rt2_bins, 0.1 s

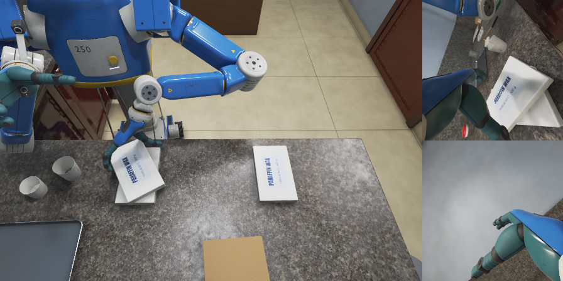R 540 32 1271, 50 85 17, 80 -53 28, 96, tips 15 -12 123, 21 106 124, 4 106 125. L 447 92 887, 39 15 -91, -35 94 1, 96, tips 15 36 106, 21 -130 107, 4 -130 108. Camera 848 253 1558, -54 10 -84, 16 99 1

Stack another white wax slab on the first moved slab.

0 128 128 128 128 128 128 0 128 128 128 128 128 128 128 128 128 128 126 128 128 128 128 0 128 128 128 128 128 128 128 128 128
